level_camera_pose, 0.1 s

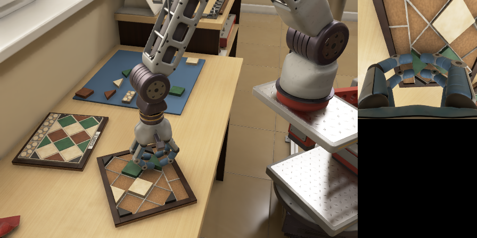R -68 651 694, 0 100 0, -95 0 -32, 13, tips 18 -16 131, 18 13 130, -18 13 130, -18 -14 131. Base. Camera 670, 0 59 81, 100 0 0
R483663424500600500405500468013t500500500i500500500m500500500r500500500 B500500500

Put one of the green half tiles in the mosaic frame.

R483664424500600500405500468000t500502499i500495497m500495498r500505497
